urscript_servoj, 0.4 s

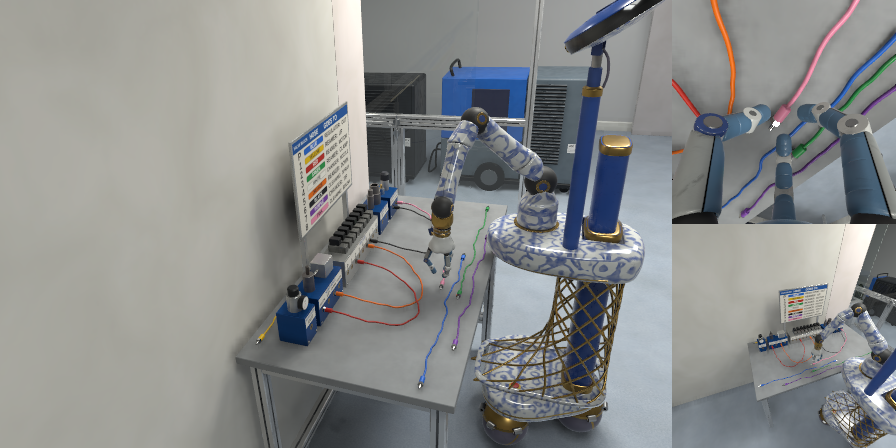R joints -12 41 39 116 -42 38 -107, 355 286 876, 0 0 -100, -99 -11 0, 33, tips 0 -25 147, 21 12 146, -21 12 147. Torso joints 571. Base. Camera 29 1947 1928, 36 -82 -45, -93 -37 -7
servoj([-0.2147, 0.7202, 0.6844, 2.0229, -0.7393, 0.6679, -1.8669])
rq_move(196)
set_thumb([0.000, -0.025, 0.147])
set_index([0.021, 0.012, 0.146])
set_middle([-0.021, 0.012, 0.147])
set_torso([0.571])
set_base([0.000, 0.000, 0.0000])

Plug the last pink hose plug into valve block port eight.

servoj([-0.2957, 0.7922, 0.6087, 2.0239, -0.8170, 0.5861, -1.7867])
set_thumb([0.000, -0.024, 0.147])
set_index([0.022, 0.012, 0.146])
set_base([0.000, 0.000, 0.0003])
